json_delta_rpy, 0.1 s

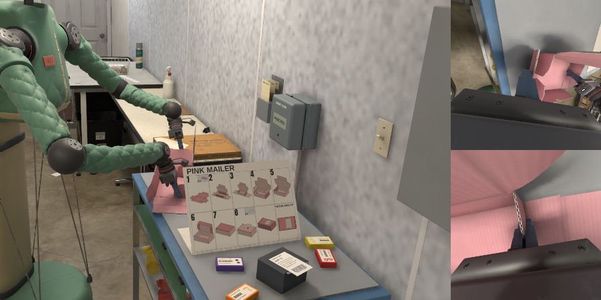R 717 -49 26, 40 9 -91, 21 -98 0, 3. L 649 270 107, 36 -42 -84, 16 -85 49, 0. Base. Camera 1151 -1907 893, -13 94 -33, 99 15 6

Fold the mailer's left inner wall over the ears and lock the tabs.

{"right": {"grip": 0.00}, "left": {"position": {"x": 3.2, "y": -13.9, "z": 3.3}, "rotation": {"roll": 0.2, "pitch": -1.8, "yaw": 1.1}}, "base": {"forward": 0.0, "left": 0.1, "turn_left": 0.1}}
